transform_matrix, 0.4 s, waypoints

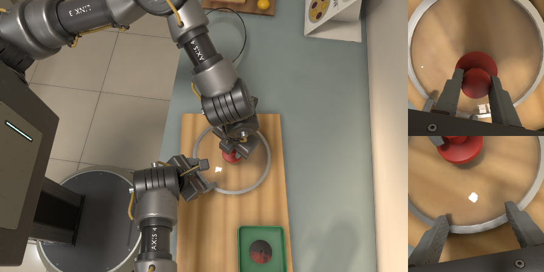R 502 89 37, 46 37 -81, 63 -78 0, 72. L 578 150 79, 0 0 -100, 79 -61 0, 32. Base. Camera 530 -145 909, -4 37 -93, 100 7 -1
right matrix: 0.632 0.627 0.455 0.502 0.509 -0.779 0.366 0.089 0.584 0.000 -0.812 0.037; gripper: 0.072
left matrix: 0.608 0.794 0.004 0.578 0.794 -0.608 0.000 0.150 0.002 0.003 -1.000 0.079; gripper: 0.032
base: 0.000 0.000 0.000

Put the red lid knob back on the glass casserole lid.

right matrix: 0.636 0.627 0.449 0.503 0.516 -0.779 0.357 0.089 0.574 0.004 -0.819 0.030
left matrix: 0.888 0.459 -0.003 0.578 0.459 -0.888 0.001 0.151 -0.002 -0.003 -1.000 0.078; gripper: 0.018
